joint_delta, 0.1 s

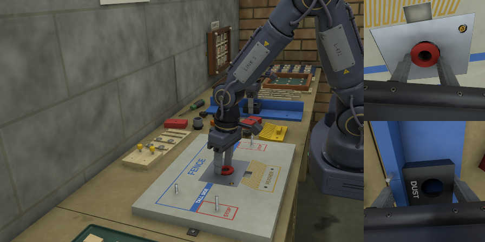R joints 19 30 9 106 -35 46 13, 437 -299 27, 0 0 -100, -2 100 0, 88. L joints 3 21 -10 119 -25 33 -6, 398 281 39, 10 -2 -99, 24 97 0, 45. Torso joints 521. Base. Camera 141 1087 503, 40 -85 -35, -91 -40 -6

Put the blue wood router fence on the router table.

R499499500500499500501490 L500501499500499500501511
